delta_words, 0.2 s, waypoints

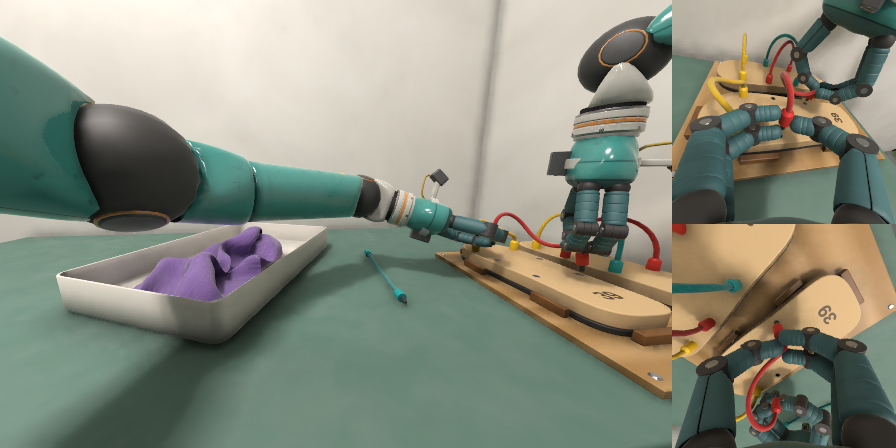R 331 100 298, 0 100 1, -53 1 -85, 0, tips 0 -9 131, 12 3 131, -12 5 131. L 264 99 361, 95 28 -17, -10 -23 -97, 7, tips 0 14 130, 12 -11 131, -12 -9 131. Base. Camera 161, 0 20 98, 100 0 0

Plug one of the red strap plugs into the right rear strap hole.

R left 2 down 6 away 2t500509495i500494496m500493496 L right 0 close 3t500499500i500503499m500502499 B500500500
